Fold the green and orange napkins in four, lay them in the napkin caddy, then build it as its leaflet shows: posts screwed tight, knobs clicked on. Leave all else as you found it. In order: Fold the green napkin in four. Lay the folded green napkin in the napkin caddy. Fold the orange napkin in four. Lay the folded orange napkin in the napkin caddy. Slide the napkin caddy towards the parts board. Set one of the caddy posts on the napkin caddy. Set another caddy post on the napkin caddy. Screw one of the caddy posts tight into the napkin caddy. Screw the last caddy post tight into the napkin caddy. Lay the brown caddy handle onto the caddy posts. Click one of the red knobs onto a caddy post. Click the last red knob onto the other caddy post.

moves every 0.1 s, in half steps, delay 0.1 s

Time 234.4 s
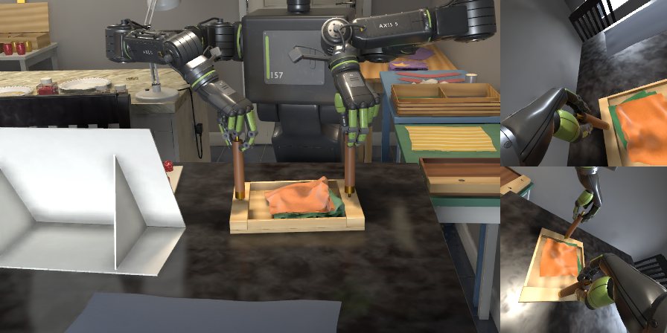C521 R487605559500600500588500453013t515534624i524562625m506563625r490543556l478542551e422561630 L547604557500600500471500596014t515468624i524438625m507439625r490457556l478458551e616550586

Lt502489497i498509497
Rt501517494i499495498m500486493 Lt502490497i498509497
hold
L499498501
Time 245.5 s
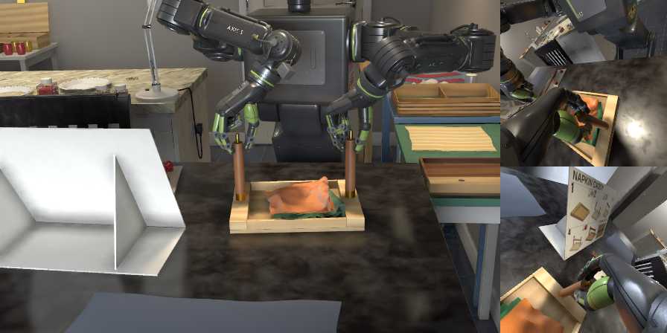C521 R487607559500600499403500478019t516529624i523563625m506564624r490543556l478542551e455541615 L547607556500600500569500428019t515469624i524435626m506436625r490457556l478458551e619566584

R500496506500404500500t499494500r500499504l501498505e431486535 L501496504499402501500m501494500r500502506
R500498506500392500500t500496500i500503501r500498507l500499503 L501496504499390501500i500498499r500502504l501502506e573486551
R499498507500398500500t500499500r500499504l501498505 L500494506499398501500m500499500r500503504
R499496504500408500500r500500503e426514539 L496494504497408503500i500501500r500502504l500500503e544478538
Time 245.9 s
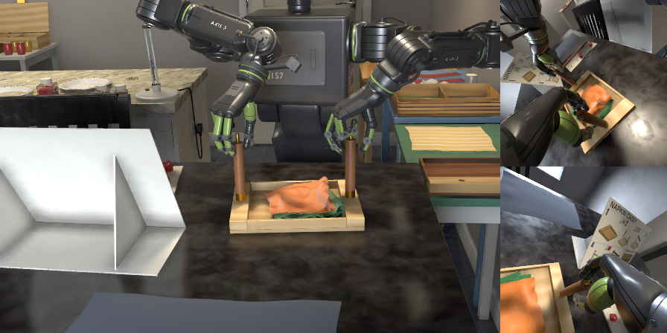C521 R487607559500600500434500425031t515524624i523569625m506569625r490542560l478540555e443539621 L548608556501600500598499482030t515475624i524429625m506430625r490459560l478460555e631565591

R497498503501414499500r500500502 L494496503497414503500l500500502
R499500501500418497500r500500502l500500502e442522535 L497496503500416503500l500500502
R499500501499418499500e452518534 L499496504501416501500r500499502
R499496501499418499500r500499501 L499494504499418501500
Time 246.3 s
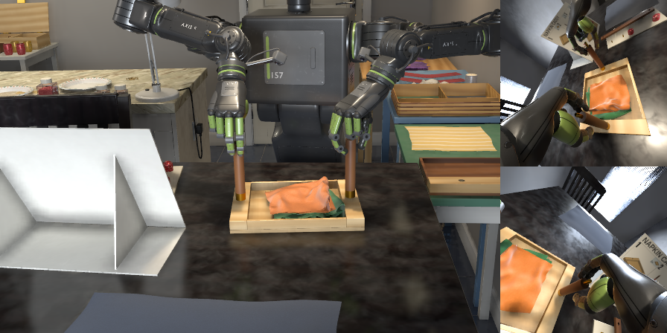C521 R487607559499600500493500400031t515524624i523569626m506569625r490541564l479539558e428543630 L548608556501600500588500547031t514476624i524430625m506430625r490461564l478461559e638561598

R497496503500422497500r500499501 L497496503499420501500e477472486
R497498500500424497500 L497498503500422500500
R499498499499424499500e483560494 L497496503500422500500
R499496499500420500500e493592479 L496498501500418500500
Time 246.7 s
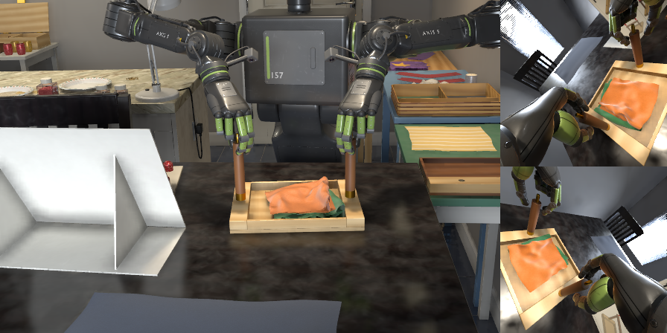C521 R487607559500600500556500417030t515524624i523569626m506569625r490540566l478539559e420553633 L548607556500600500540500592030t514476624i524430625m506430625r490460566l478461559e632554594

R497496500499416501500e507604470 L496498501500414500500
R496500501500412500500e528598458 L497498503500412500500
R497500503500408500500 L499498504500408500500
R500498503499420499500 L500496503500418500500
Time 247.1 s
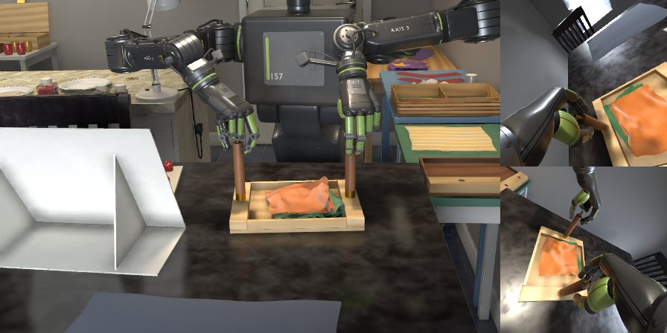C521 R486607559500600500591501458030t515524624i523569626m506569625r490540566l478539559e423569628 L547607556499600500486500599030t514476624i524430625m506430625r490460566l478461559e620550588

R503500503499456501500 L500500503501454499500
R503496503499486501500
R501496504 L500498506
hold
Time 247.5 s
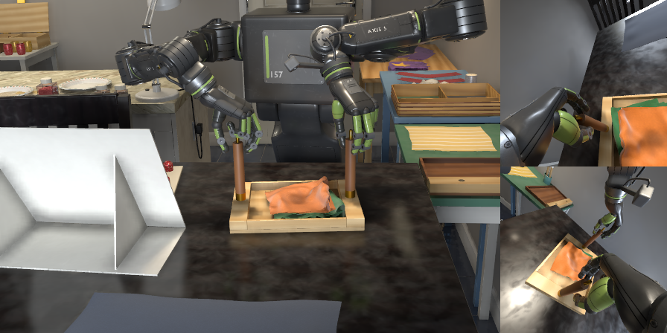C521 R487607559500600500600500495030t515524624i523569626m506569625r490540566l478539559e429572622 L547607556500600499451500587030t514476624i524430625m506430625r490460566l478461559e610548583

R499498501500502500500t500509501i500494500m500496501 Lt501496500i500505500m500509500
Lm500510500
R500498503500504500500t500505500i500494500m500495500 L501498501500502500500t500496500i500505500m500504500
R500498503t500504500i500495500m500494500 L500498503500504500500t500497500i500505500m500503500
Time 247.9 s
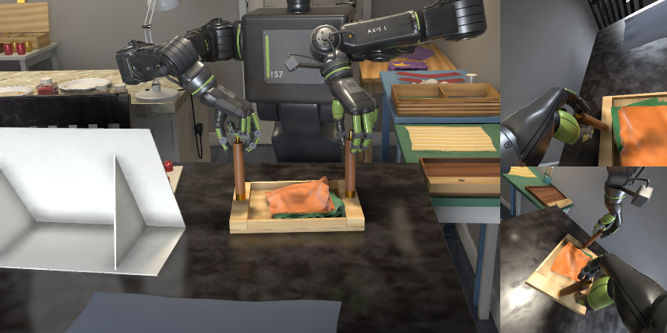C521 R486607559500600500600500494021t515530625i523565626m506566626r490540566l478539559e429572622 L547607556500600500451500587022t515473624i524434625m506437625r490460566l478461559e610549583

R500498503500504500500t500506498i500496499m500497499 L500498503500504500500t500497500i500505500m500499500
R500498503500504500500t501512497i499495498m500496498r500500497l500500497 L500498503500504500500t500496500
R499500504500516500500t501513496i499494498m500495497l501500497 L500498503500516500500t500498500m500501500
R500498503500548500500t501511496i499495498r500500497 L500498503500548500500t501486496i498507498m500508498r500500498l501500499
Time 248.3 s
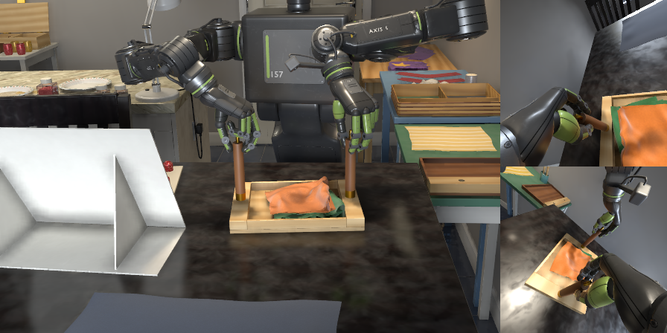C521 R487607559500600500599500490015t515533624i524562625m506564625r490540564l478539558e428572623 L547607556500600500455500589017t515470624i524439626m506437625r490460566l478461559e612549584

R500498503500574500500t502512496i499493498m500494498r500500497l501501498e457480537 L503498503500574500500t502477491i498511495m500512495r500500497l501500497e568512531
R501498504500582500500m500493498l501501498 L503498503500584500500t502476491i498511496m500511495
R501496504500584500500t502516495i499491497m499492497r500500497l500500498 L503498503500586500500i498511496m500512495r500500497l501500497
R500498503500584500500t503519494i498490497m499490496r500500497l500500498e484460521 L503496500500586500500t500479492r500500497e566516541
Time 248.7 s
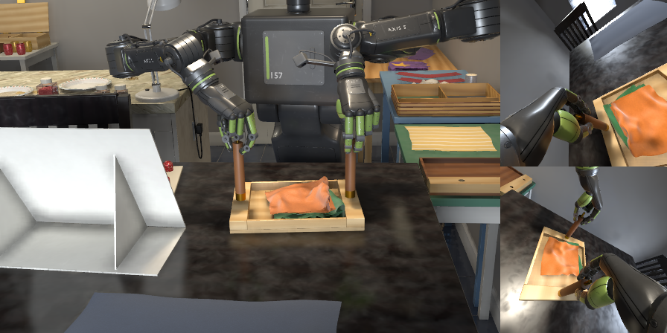C521 R486607559500600500585500447015t515533624i524562625m507564625r490540561l479540555e421569629 L547607556500600500498500600013t517468624i524440625m506439625r490460563l479460557e623551589

R500498503499586499500t503518494l500500498 L503498500500588500500t499480493m499511495l500500498
R500498503499586499500t503517494m500492496r500501498l500501498e511452497 L504498501499586501500t499483494i499509497m499509496r500500497l500500498
R501498501501584499500t502515495m500492497r500501498l500501498 L504498501499584501500t498485495m499508497l500500498
R501498501501582499500i499491497 L504498499500582500500t498486496i499508498m500508497r500499497l500499498
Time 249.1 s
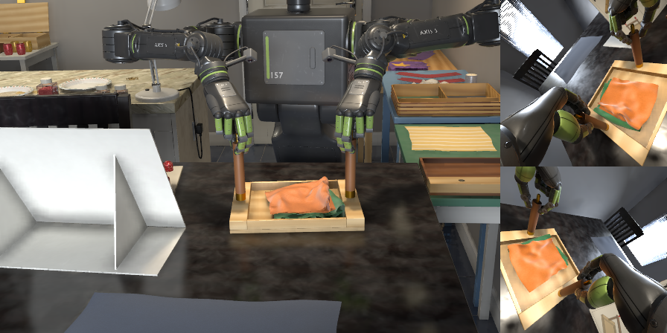C521 R487607559500600500537500407014t515534624i524563625m506563625r490540558l479540553e420560632 L547607556501600500559499581013t517468624i524440625m506439625r490460560l479460554e635556597

R499498501500580500500t501514495m500493497r499501499l500501499 L503498497500580500500t497487496m500508497l500499498
R499498501500582500500e550476462 L503500497500582500500t497488496i498507498m500507497
R500498500500586500500t501514496r500502499 L501500499500586500500t497489497i498506498r499499499l500499499e479544473
R500498500500590500500 L501500499501590499500t497490497m500506497l500499499e463560460
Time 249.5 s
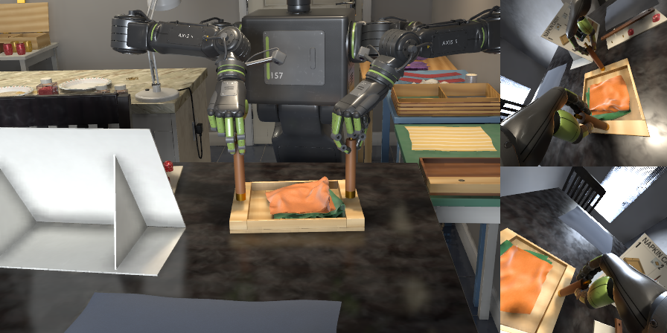C521 R487607559500600500478500402014t516534624i525562625m506563625r490542556l478542551e428554626 L547607556500600500595500532013t517468624i525440626m506439625r491459557l479459552e637560597

R497500500501600499500 L501502501503598500500t497491497r500498499
R496500501501608499500e588496452 L500502500501608499500i499506498
R497502503501604501500i498493498m500495498e593472463 L499502501501608499500t498490497m500508497r500498499
R497502503501594501500i498494498e591462475 L499500501501598499500t499488497i499508498m500509497
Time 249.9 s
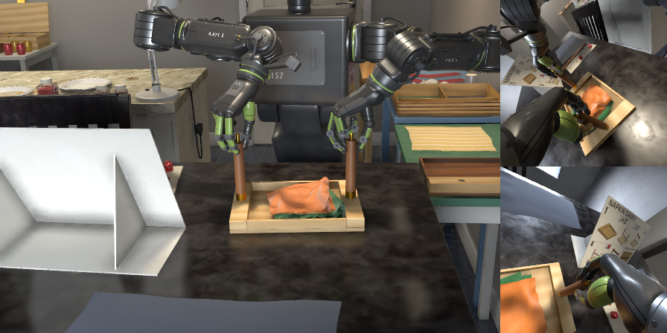C521 R487607559501600500413500450014t515533624i525561625m506562624r490543556l478542551e449550614 L548607556500600499588500452014t515468624i524440625m506438625r490458556l478458551e622569586

R497500503500562500500t502514496m500496499 L497500503501562499500t499486496m500510497
R496500504500524500500 L497500503501524499500i498508497
R496500504 Lt499487496i498506498m499508497
Lt499489497i498505498m499507497
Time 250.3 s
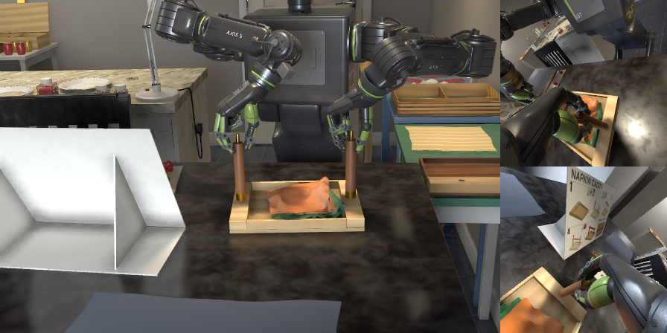C521 R487607559500600499401500485014t515533625i524561625m506562625r490543556l478542551e456547613 L548607556499600500564501423013t515468624i524441625m507438626r490457556l478458551e616569582

Rt501511497i499495499m500497499 Lt499492498i499504499m500506498
R497500503501498499500t500504499i500498500m500499500 Lt500497499i500502499m500502499
Rt500499500i500501500m500501500 L499500501500498497500t500501500i500499500m501499500
R496502504501496499500t500497500i500503500m500503500 L499500501500496497500t500503500i500497500m500497500
R497502503501492499500t500496500i500505500m500505500 L497500503500492500500t500505500i500495500m500495500
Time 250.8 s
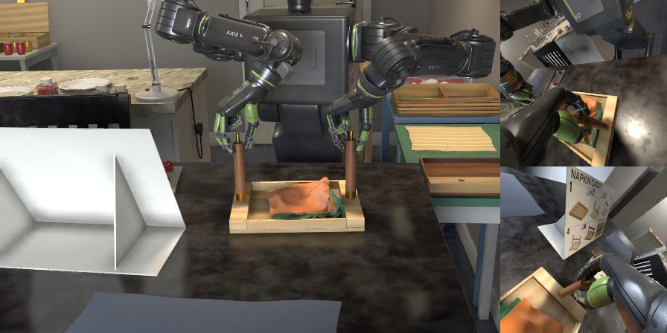C521 R487607559500600499401500485017t515530625i524562625m506563625r490543556l478542551e456547613 L548607556500600500565500424016t515470624i524439625m507437626r490457556l478458551e616569582

R500500503500464500500t500493499i500507500m500506500r500499502l500500502e477490511 L499500504500464500500t500508500i500491500m500492500r500501502l500501501
R500498503500430500500t500493499r500498506l501498505 L500498503500430500500t500505500m500494500r500502506l501502505
R500496506500404500500t500496500r500499504l500499503e428484535 L501496504499404501500t500502500i500496500m500498500r500502504l500501504e575492544
R499496507499394499500t500499500m500501500r500499502l501498505 L500494506499392501500r500503504l500501503
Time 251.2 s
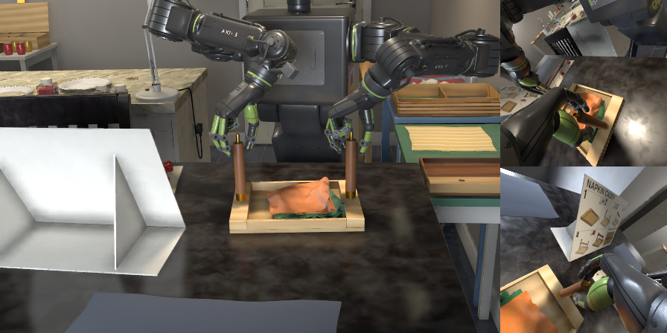C521 R487607559500600500409500459030t515524624i524569625m506569625r490542558l478541553e450545615 L547608555501600500583500444031t515476624i524431625m507430626r490458558l478460553e622569585

R499496507499396499500t500501500r500498504l500499504 L500494506499396501500r500501505l500500502e562476548
R499496504500404500500e426510545 L499496504499404501500
R497498500500410500500t500501500l500500502 L497496503499410501500l501500502
R497498500499414499500r500500502e439522541 L497496503500414503500r500500502
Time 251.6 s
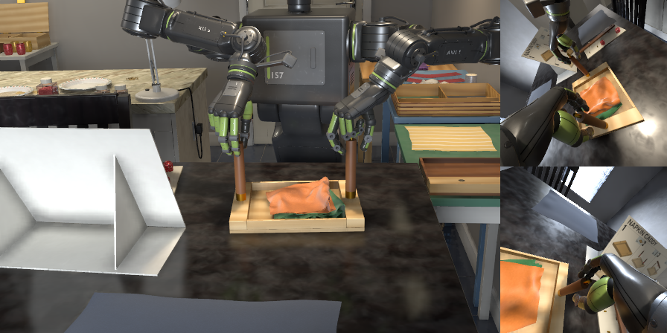C521 R487607559499600500470500405031t515523624i524570625m506569625r490539564l478539559e430546627 L548607556501600500597499525031t515476624i524430625m506430625r490460565l478460557e637564597

R499498501499416499500e452516537 L497496503500414503500l500500502
R497496503499416499500r500501501 L497496506499416501500
R497496503500418497500 L497496506499418501500e479476484
R497498500500422497500 L497496503500418500500
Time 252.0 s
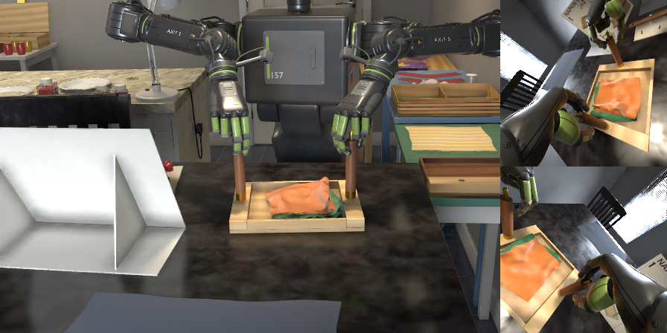C521 R487607559499600500525500403031t515524624i524570625m506570625r490540565l478539559e423549632 L548607556500600500569500572031t515476624i524430625m506430625r490460566l478460559e637561597

R499498499499422499500 L497498500500418500500l501501501
R499498499500418500500e500582480 L496498501500416500500
R497498500500416500500e514598469 L497498503500414500500
R497500503500412500500e534582458 L499498501501410499500e418472457
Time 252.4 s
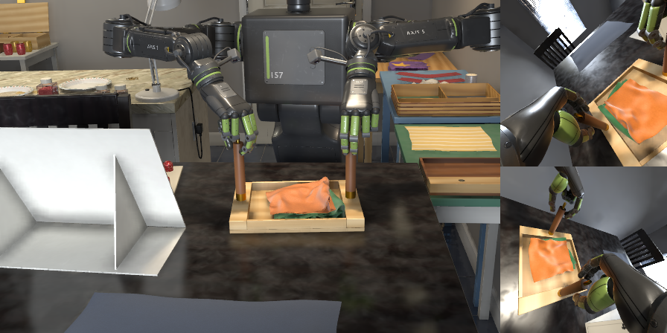C521 R487607559500600500580501440031t515524624i524570625m506570625r490540566l478539559e421566630 L547607556499600500507500600031t515476624i524430625m506430625r490460566l479461560e624555588

R499498501499408501500 L500500503501406499500
R501498501499426499500 L499498504500426500500
R503498503499462499500 L499498504501464499500
L501498504501490499500
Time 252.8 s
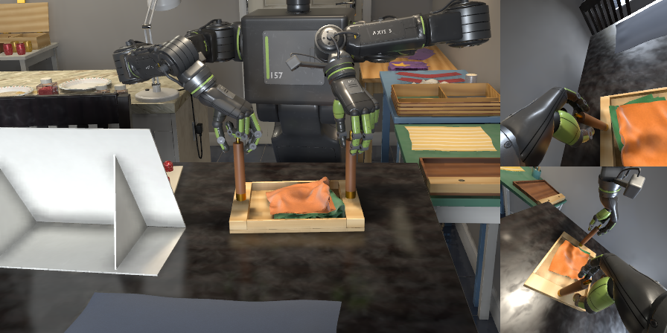C521 R486607559501600500599499490031t515524624i524570625m506570625r490540566l478539559e428573623 L547607556499600499455500589031t515476624i524430625m506430625r490460566l479461560e612552583

hold
hold
hold
hold
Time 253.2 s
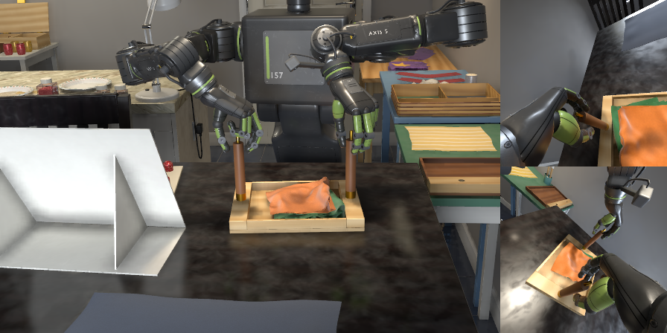C521 R487607559501600500600499494031t515524624i524570625m506570625r490540566l478539559e429573622 L547607556500600499451500587031t515476624i524430625m506430625r490460566l479461560e611552582

R497500500 L499500501
hold
hold
L500498503
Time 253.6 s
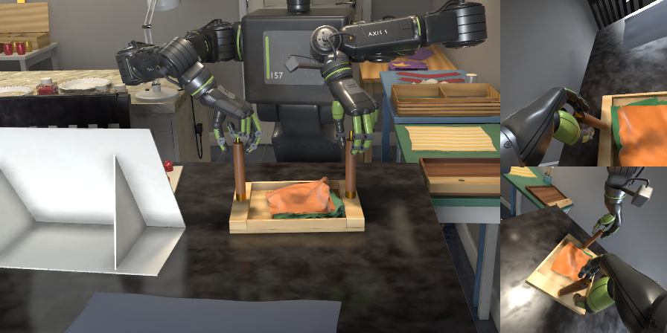C521 R486607559500600500600500494031t515524624i524570625m506570625r490540566l478539559e429573622 L547607556500600500451500587031t515476624i524430625m506430625r490460566l479461560e611552582

hold
Rt500505500i499495500m500495500 Lt500495500i499505500m500505500
R500498503500502500500t500510500
Rt500504500i500495500m500495500 L500498503500502500500t500495500i500505500m500506500
R500498503500504500500t500504500i500495500m500495500 L500498503500504500500t500496500i500505500m500506500
Rt500499500i500499500m500499500 Lt500496500i500505500m500501500
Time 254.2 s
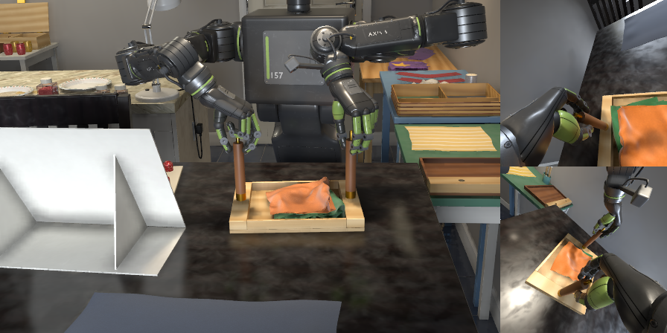C521 R486607559500600500600500493020t515530624i524565626m506565625r490540566l478539559e429573622 L547608556500600500452500587020t515471624i524435626m507436626r490460566l479461560e611553582

R497498503500504500500t500508498i499496499m500497499l501500499 L500498503500504500500t500496500i500502500
R497498503500510500500t501518494i499492497m500492496r500500497l501500497 L499498504500510500500t500494498i499504499m500505498r500500499l500500499
R499498504500538500500t503526489i498486495m499487494 L499498504500538500500t501488496i499507498m499509497r500500497l500500497
R499498504500568500500t503525490m499487494r500500497e460484534 L500498503500568500500t501488496i499508497e559510526
